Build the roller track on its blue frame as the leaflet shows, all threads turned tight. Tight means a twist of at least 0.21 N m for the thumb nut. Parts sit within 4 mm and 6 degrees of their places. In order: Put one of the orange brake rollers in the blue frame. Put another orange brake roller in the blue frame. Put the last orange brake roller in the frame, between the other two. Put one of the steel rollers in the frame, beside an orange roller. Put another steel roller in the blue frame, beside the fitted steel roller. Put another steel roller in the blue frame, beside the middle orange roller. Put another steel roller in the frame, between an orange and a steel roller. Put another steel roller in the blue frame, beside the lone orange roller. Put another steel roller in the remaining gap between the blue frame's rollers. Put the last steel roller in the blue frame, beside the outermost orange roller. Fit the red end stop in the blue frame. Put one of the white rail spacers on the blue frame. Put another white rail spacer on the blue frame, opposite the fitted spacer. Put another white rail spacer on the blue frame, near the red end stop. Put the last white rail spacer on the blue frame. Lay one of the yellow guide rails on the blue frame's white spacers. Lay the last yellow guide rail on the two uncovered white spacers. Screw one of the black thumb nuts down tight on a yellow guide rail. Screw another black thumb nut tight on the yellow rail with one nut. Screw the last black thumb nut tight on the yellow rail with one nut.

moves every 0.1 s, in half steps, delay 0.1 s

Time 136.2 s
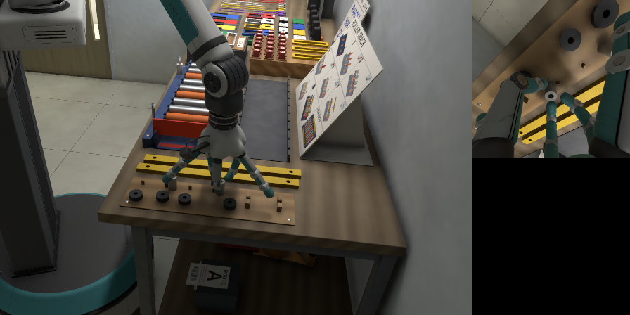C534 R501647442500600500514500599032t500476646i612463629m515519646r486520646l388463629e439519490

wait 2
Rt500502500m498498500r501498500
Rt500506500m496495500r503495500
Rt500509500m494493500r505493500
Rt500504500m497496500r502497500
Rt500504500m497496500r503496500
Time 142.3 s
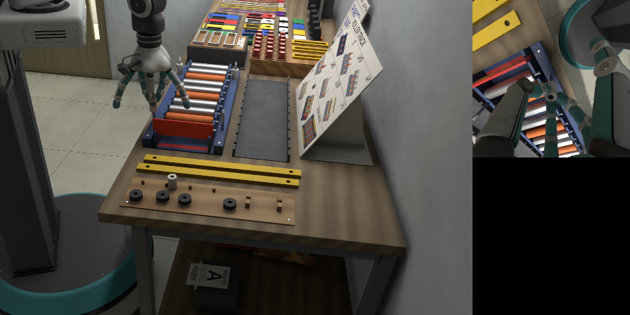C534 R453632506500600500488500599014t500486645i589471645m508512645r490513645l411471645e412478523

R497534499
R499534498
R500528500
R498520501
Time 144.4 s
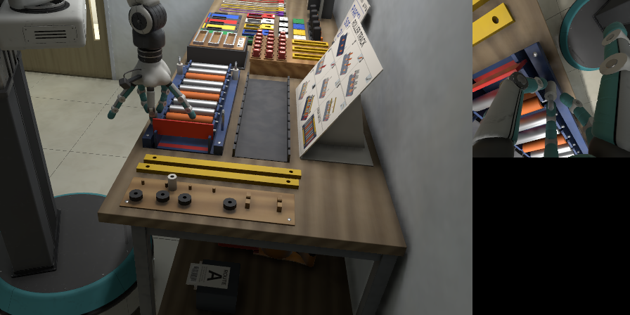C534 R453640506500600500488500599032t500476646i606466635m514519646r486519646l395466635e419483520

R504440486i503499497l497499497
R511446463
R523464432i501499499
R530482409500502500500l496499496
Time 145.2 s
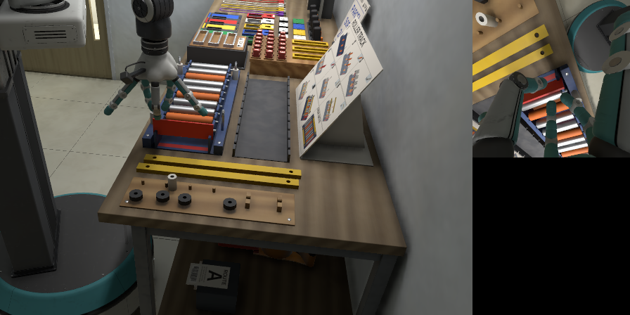C534 R461627482500600500490500599033t500475646i613463629m514519647r486520647l390464631e413481514

R532500400
R532502402498502501500
R532506402498504501500
R529516411
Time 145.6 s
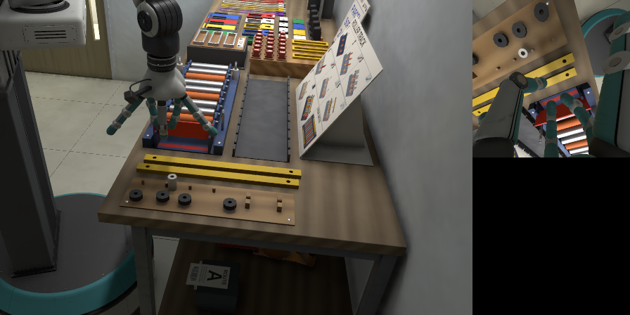C534 R468627460500600501491499600033t500475646i613463629m514519647r486520647l390464631e417488503

R522532428
R515544453
R507550481
R501538497
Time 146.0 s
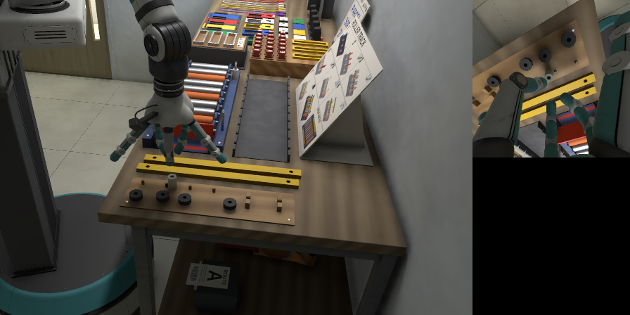C534 R473634444499600501493499600032t500475646i613463629m514519647r486520647l390464631e423498493

R498516501
hold
hold
R499498503
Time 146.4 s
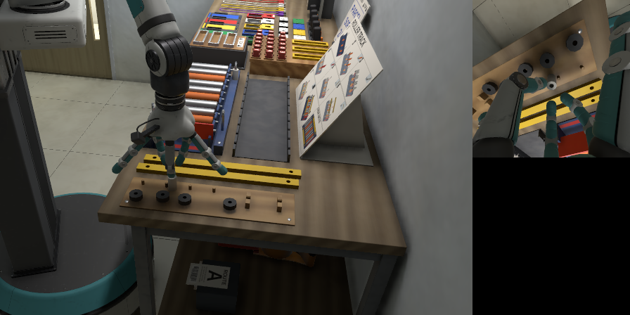C534 R474639444500600500493500600032t500475646i612463629m514519647r486520647l390464631e425501491

hold
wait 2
R497496503
hold
R499498503
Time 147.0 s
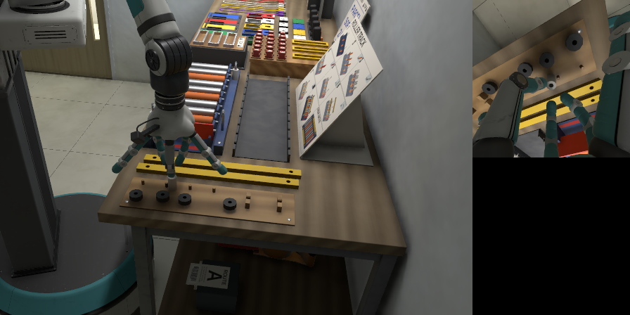C534 R474639444500600500493500600032t500475646i612463629m514519647r486520647l390464631e425501491

hold
R499502503
R498516501500502500500
R498532501
R498536501
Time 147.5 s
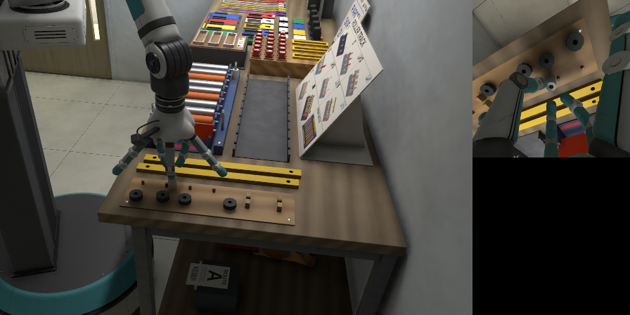C534 R474643444500600500493500600032t500475646i612463629m514519647r486520647l390464631e426503490

R498530501
R498516501
hold
hold
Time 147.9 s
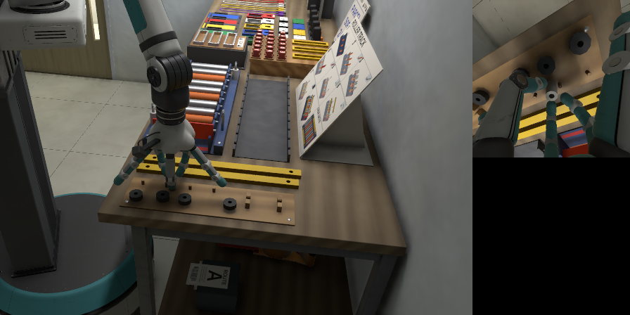C534 R474647444500600500493500600032t500475646i612463629m514519647r486520647l390464631e428506489

R497498503
hold
Rt500503500m498497500r502497500l498499498
Rt500506500m497496500r503495500
Rt500509500m497496500
Rt500504501m497496500r503495500
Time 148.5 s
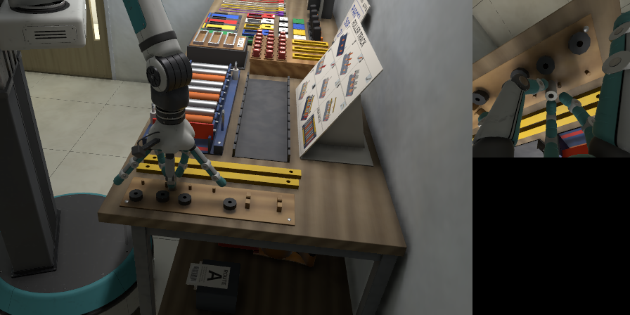C534 R474647444500600500493500600023t500481646i612463629m512516647r488516647l389464631e428505489

Rt500504500m497496500r503496500
Rt500502499m498497499r502497499
Rt500509496i497501503m495493496r505493496l501500500
Rt500514492i494502505m493490493r507490493l503501503
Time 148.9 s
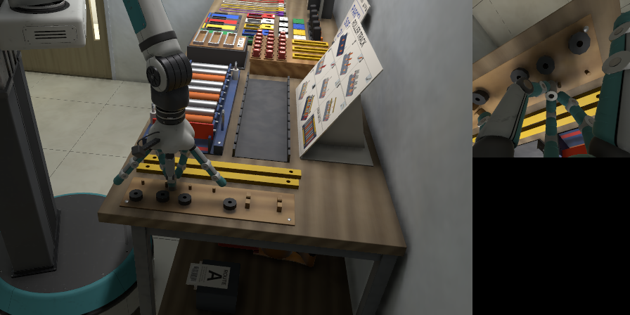C534 R474647444500600500493500600017t500484647i612463629m510514647r490513647l389464631e428505489

R498488501t500513493i494502505l506502505
R498470501i494502505l506502504
R499450503i494502505m494491495r506492495l505502504
R500436506t500508496i494502505m496494497r504495497l506502504
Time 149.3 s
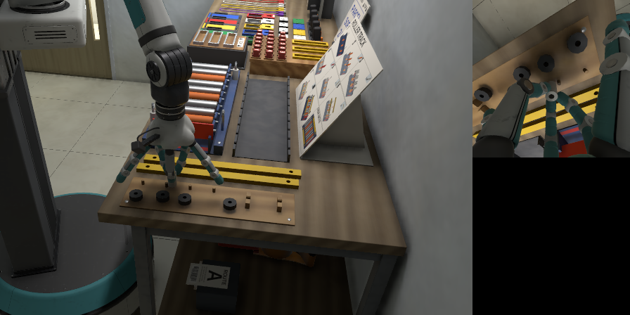C534 R474642444500600500493500600014t500485646i605466636m509513646r491512646l397467638e426502491

R505426515500502500500i494502504l506502504
R514420531500506500500i496502503
R523428554500510500500t500508496i497501502l505501503
R532448576500512500500i496502502m497493496r505495497l504501502
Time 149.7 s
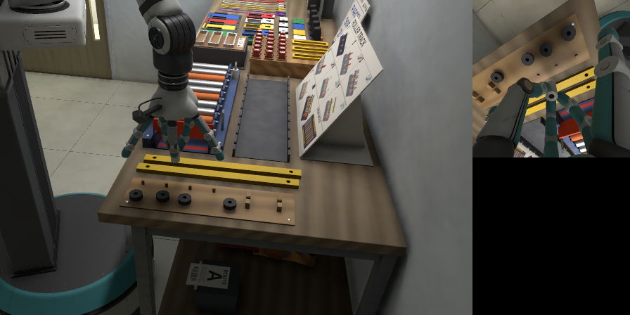C534 R477626450500600500498500600015t500485646i599468640m509513646r491512646l403469642e421493499

R538472589500514500500
R542488594502516499500t500507496r504496497l503501501
R542496594502516499500i496501502l503501502
R540500594500516500500i495501503m496494497l504501502
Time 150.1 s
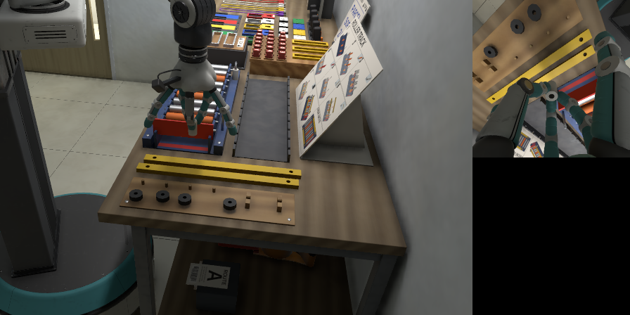C534 R486623470500600500509500600015t500485646i595469642m510513646r491512646l407470644e423489509

R540498594500516500500
R540498594502516499500t500509496m495493496r504495497l501501500
R538500587502516499500i499500500l501501500
R533500580502514499500t500509495m495492495r505494496
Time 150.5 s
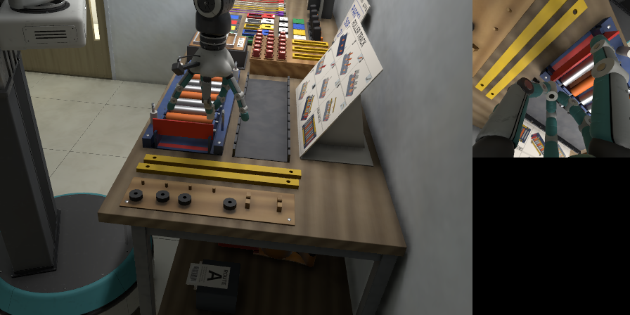C534 R494623490500600500521500598015t500485646i590470645m509513647r491512646l410471645e427489517

R527502567502512499500
R523506554499510498500i499501500m496493496r504495497
R515506535499506498500t500508496
R505502517502502499500
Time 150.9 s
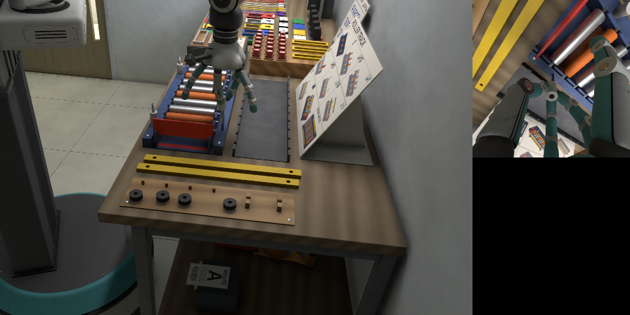C534 R499624501500600499528501596015t500485646i590471645m509513646r491513646l411471645e430489522

hold
hold
hold
hold
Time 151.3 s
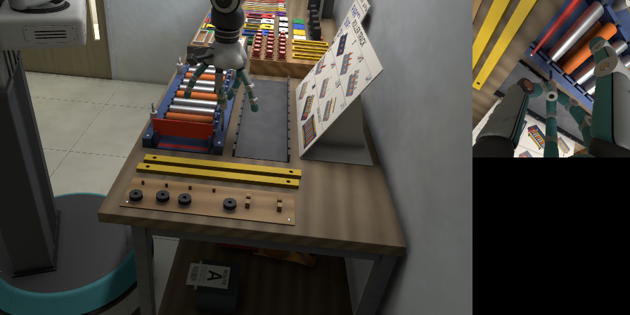C534 R500624502500600500528500596015t500485646i589471645m509513646r491512646l411471645e430490522

R497498497
hold
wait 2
R499500498
R499504498
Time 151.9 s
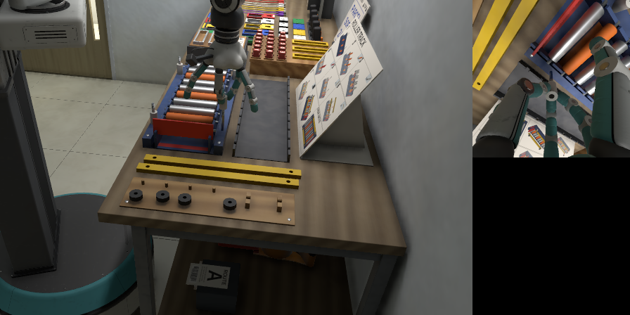C534 R500624501500600500528500596015t500485646i589471645m509513646r491512646l411471645e430490522

R500508500
R498510501
R498510501
R497510499
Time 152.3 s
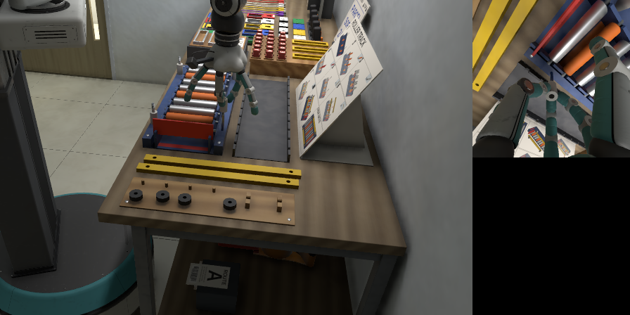C534 R500626501500600500528500596015t500485646i589471645m509513646r491512646l411471645e431491522

R498510501
R498510501
R498510501
R497510499
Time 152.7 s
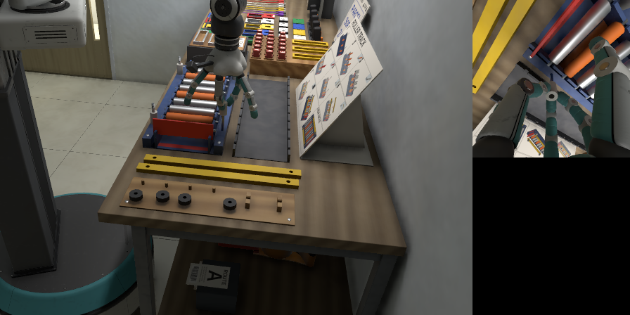C534 R500629501500600500528500596015t500485646i589471645m509513646r491512646l411471645e433492521

R497508499
R498508501
R498506501
hold
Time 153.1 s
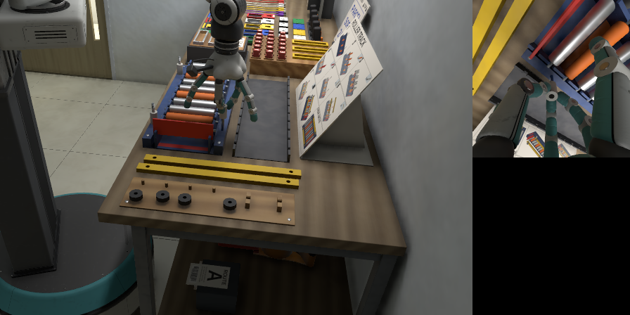C534 R500631501500600500528500596015t500485646i589471645m509513646r491512646l411471645e434493521

hold
hold
R498510501
R498524501
R498534501
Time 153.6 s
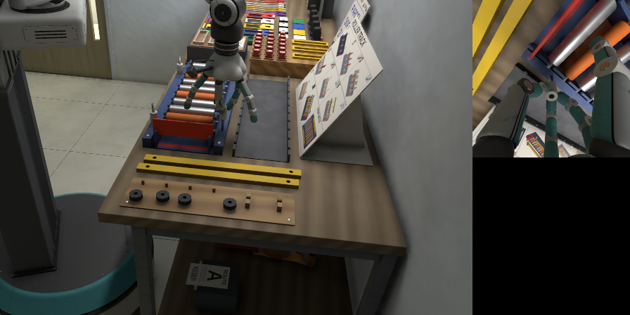C534 R500632501500600500528500596015t500485646i589471645m509513646r491512646l411471645e435494521

R500534500
R498528501
R498518501r504496498
R497510499
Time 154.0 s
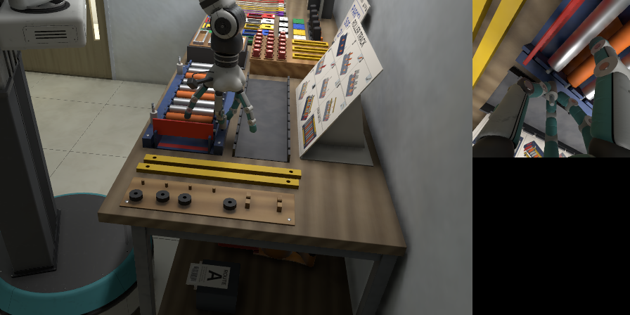C534 R500639501500600500528500596015t500485646i589471645m509513646r491512646l411471645e438498520

hold
hold
R498498501
Rt500505497m497494497r503497498
Rt500502499m499498499r501499499
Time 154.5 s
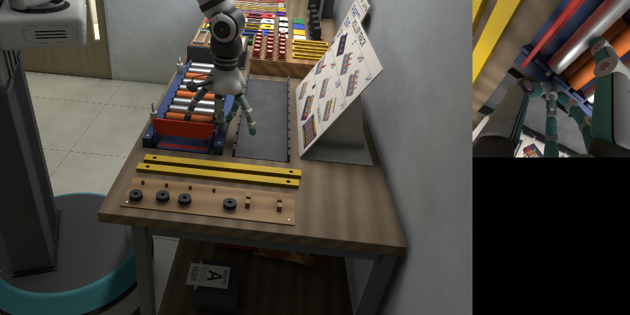C534 R500641501500600500528500596015t500485646i589471645m509513646r491513647l411471645e439498519

Rt500499500m500501500r500501500
Rm500501500
Rt500499500m501501500r499501500
Rr499501500
Rt500497500m502502500r498503500
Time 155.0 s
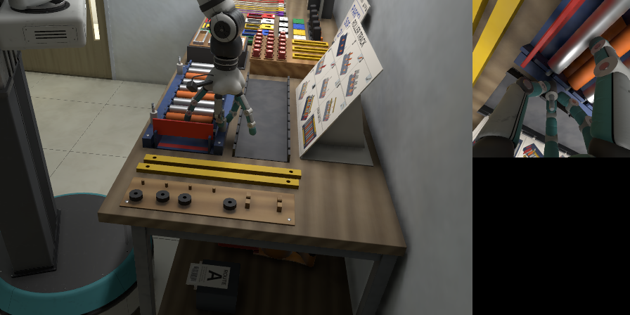C534 R500641501500600500528500596019t500483647i589471645m510515647r490514647l411471645e439498519

Rt500493500i508497496m504505500r496505500l492497496
Rt500492500i513496493m505506500r495507500l487496492
Rt500494500i513496492r496505500l487496492
Ri513496491l487496491
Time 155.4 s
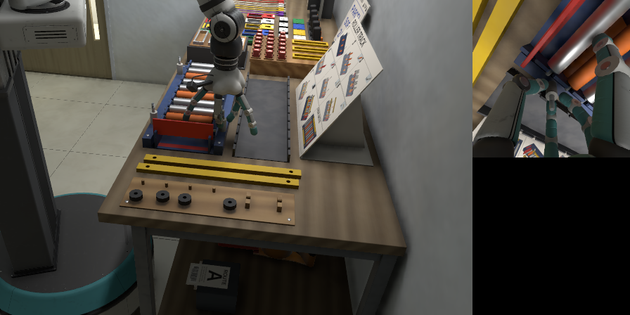C534 R500641501500600500528500596029t500477647i595469642m513519647r487518647l405469642e439498519

Ri511496492
R498494501i508497494l493497494
R498478501i505498495l494498495
R499460498
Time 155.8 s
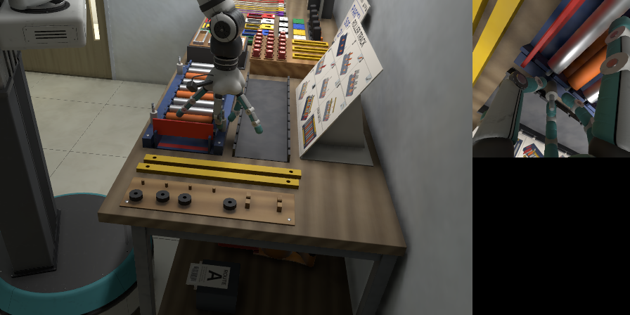C534 R500640501500600500528500596036t500474647i611464631m516521647r485521647l391465632e438497520

R498448486502498499500i503499497
R496448468504496499500i502499498
R495462437506492498500
R495480409508488498500i504499496
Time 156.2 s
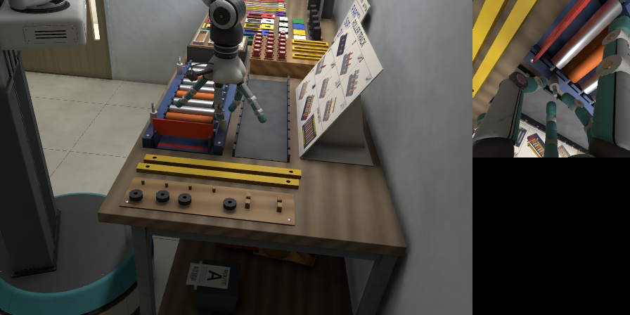C534 R500630497501600502526498597036t500474647i609464632m516521647r485521647l388464630e433493517

R496492394510488499500i504499496
R495500390510488499500
R494508393510486499500i503499498
R494520399510486497500
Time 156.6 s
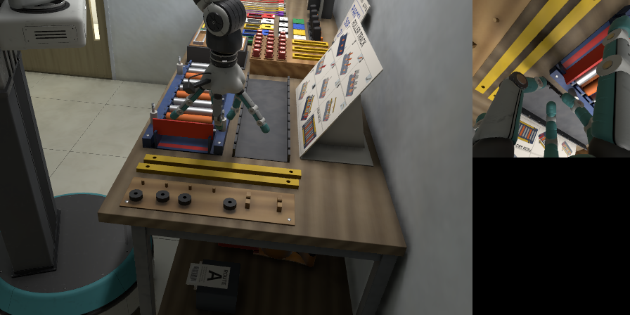C534 R499629477501600509518491598036t500474647i609464632m516521647r485521647l388464630e433497508

R496538420508490498500i503499497
R497554442506494498500
R496556468502496499500
R498548486
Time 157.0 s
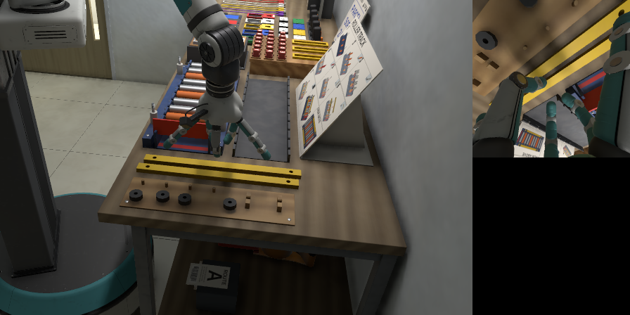C534 R499637460501599516510484598036t500474647i612464630m516521647r485521647l388464630e435508495

R497528499
hold
hold
hold
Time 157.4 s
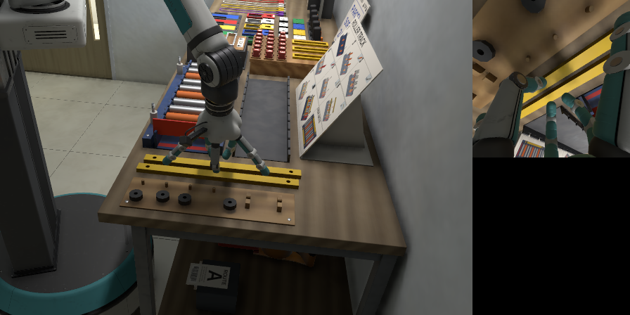C534 R499644458501599515509485598036t500474647i613463629m516521647r485521647l388464630e437513493

R498498501
hold
R498508501
R498528501
R496540501
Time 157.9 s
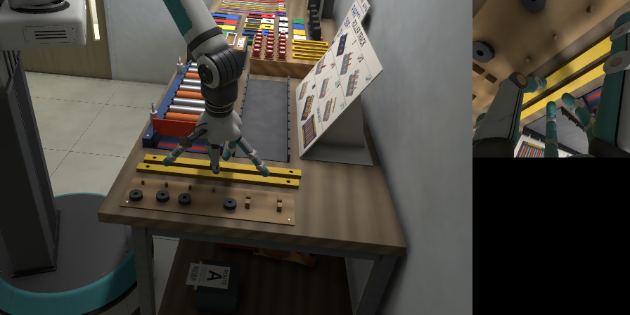C534 R499645458501599515509485598036t500474647i613463629m516521647r485521647l388464630e438513493

R496536501
R498524501
hold
hold
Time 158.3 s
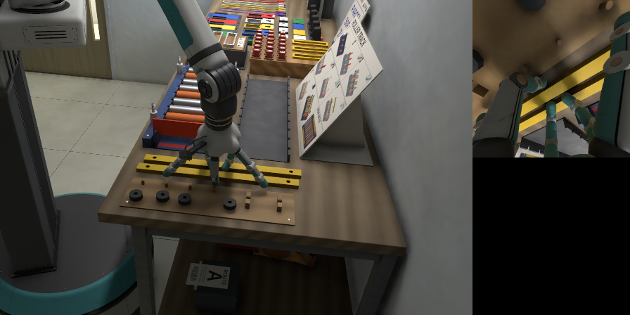C534 R499652458501599515509485598036t500475646i613463629m516521647r485521647l388464630e440518491

Rt500499500
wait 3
R497498503
hold
Rt500499501
R499498503
hold
hold
R497500499496500501500
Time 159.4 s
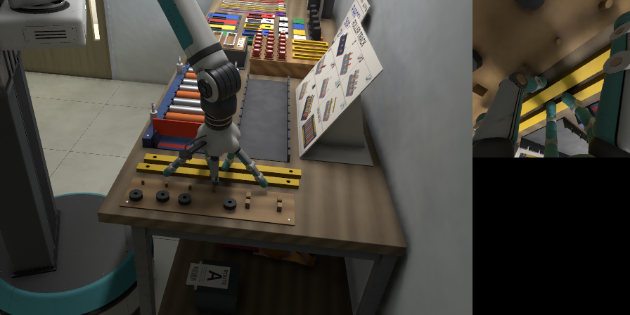C534 R499652458501599515509485598036t500474647i613463629m516521647r485521647l388464630e440518491

R497502497490500501500
R497502497485500500500
R497502497485500500500
R496500495486500502500t500497501
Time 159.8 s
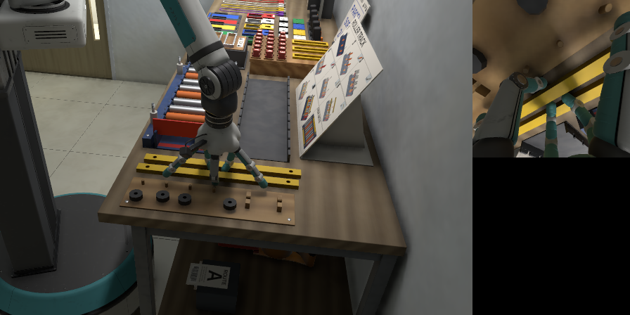C534 R498653457501600506509494599035t500475646i613463629m516521647r485521647l388464630e440517493

R498500494488500502500
R499500496492500500500
Rt500496501
Rt500495502
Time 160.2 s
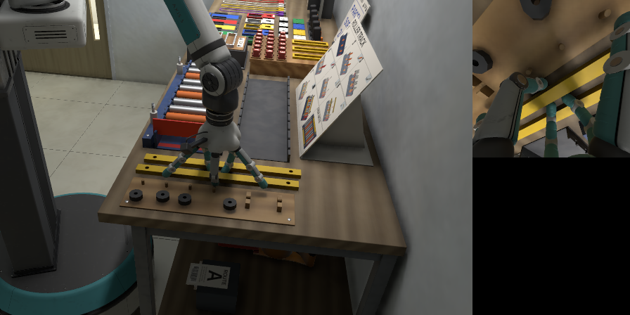C534 R498653456500600500509500600035t500476646i613463629m516521647r485521647l388464630e441516495

hold
Rt500498502m499499500r501498500
Rt500503501m497496500r503495500
Rt500506501m495493500r505492500
Rt500504501m494491500r504495500
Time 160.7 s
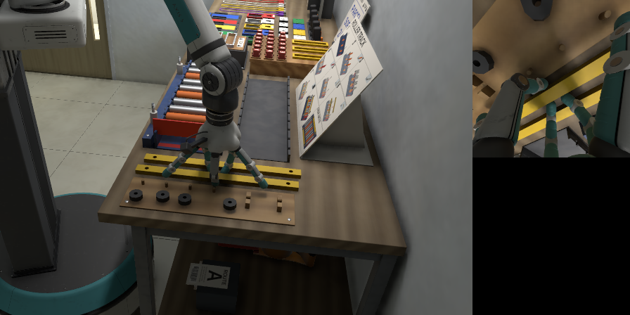C534 R498653456500600500509500600028t500479647i613463629m514518647r487518647l388464630e441516495

Rt500503500m496495500
Rt500506497i499500500m498497497r503496497
Rt500515491i495501504m494491493r507490493l504501504
Rt500522487i494502505m490485489r510484489l506502505
